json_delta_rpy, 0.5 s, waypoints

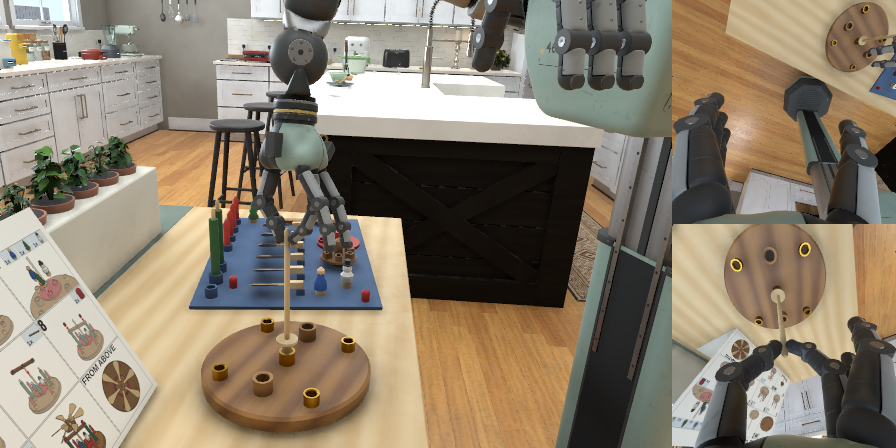R 552 0 232, 10 21 -97, -73 67 7, 2, tips 0 -11 144, 23 78 145, 0 9 146, -23 78 145. L 417 301 479, 0 0 -100, 0 -100 0, 126, tips 0 76 145, 23 -74 147, 0 -74 147, -23 -74 147. Base. Camera 683 680 493, -26 -90 -34, -96 27 3

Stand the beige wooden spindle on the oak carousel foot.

{"right": {"position": {"x": -0.8, "y": 0.6, "z": -13.4}, "grip": 0.00, "thumb": {"thumb_x": 0.0, "thumb_y": 4.1, "thumb_z": -2.1}, "index": {"index_x": 0.0, "index_y": 0.9, "index_z": -0.5}, "middle": {"middle_x": 0.0, "middle_y": -6.1, "middle_z": -2.2}, "ring": {"ring_x": 0.0, "ring_y": 0.9, "ring_z": -0.5}}, "left": {"position": {"x": 0.1, "y": 0.3, "z": -0.1}}, "base": {"forward": -0.1, "left": 0.0, "turn_left": 0.0}}
